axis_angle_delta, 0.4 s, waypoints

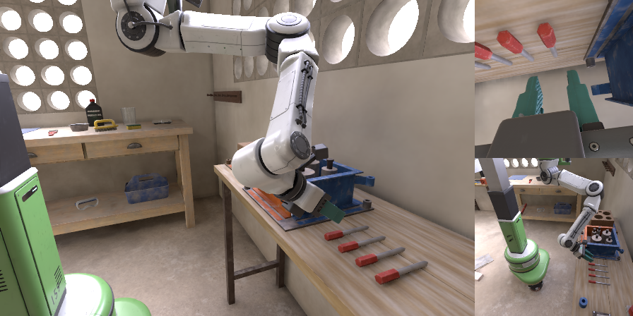R 662 -369 74, 80 -1 -60, 1 100 0, 31. Base. Camera 304 -742 335, 34 90 -27, 93 -36 -3

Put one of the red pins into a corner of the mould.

position: 0.1 0.0 -5.5; rotation: -0.25 0.20 0.95 0.6
base: 0.0 0.0 0.0
